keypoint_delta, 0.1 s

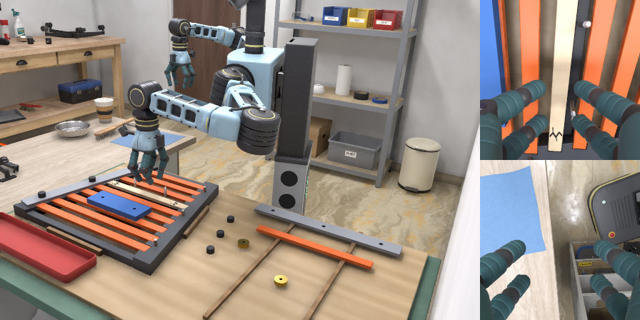R -228 389 1752, 0 100 0, 83 0 -55, 60, tips 19 -38 131, 19 38 131, -19 37 131, -19 -38 131. L -224 488 1059, 0 100 -1, 45 1 89, 24, tips 18 20 131, 19 -20 131, -19 -19 131, -19 20 131. Base. Camera 587, 2 38 93, 100 -4 0

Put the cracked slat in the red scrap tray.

R500500500t500500500i500500501m500500500r500500500 L500500500502500503498500495t500499500i500500500m500500500r500500500 B499504471
